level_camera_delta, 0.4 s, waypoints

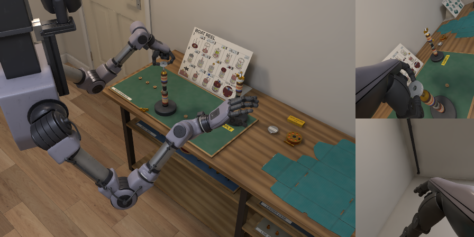R 233 874 1031, 98 18 0, 18 -98 -2, 96, tips 15 -12 123, 26 105 124, 5 106 125, -16 106 122, -40 102 103. L -86 1072 1639, 2 100 -6, -95 0 -30, 20, tips 16 -22 108, 23 -70 109, 5 -45 64, -12 -42 57, -28 -39 52. Base. Camera 1369, -1 66 75, 100 1 0

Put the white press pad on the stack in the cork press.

R500500500i500500500r500500500 L500514500500500501485t501497499i500503499m500500500r500502501l500501501 B500500500
